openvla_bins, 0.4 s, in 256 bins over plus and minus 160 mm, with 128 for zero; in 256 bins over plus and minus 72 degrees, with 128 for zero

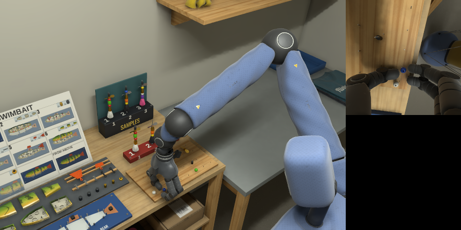R -37 286 1375, -5 81 59, 71 44 -55, 16, tips 0 -20 158, 15 19 160, -15 19 160. Base. Camera 1937, 5 -81 -59

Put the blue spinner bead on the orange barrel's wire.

128 129 129 128 128 128 14 128 132 128 128 125 128 128 124 128 128 128 128
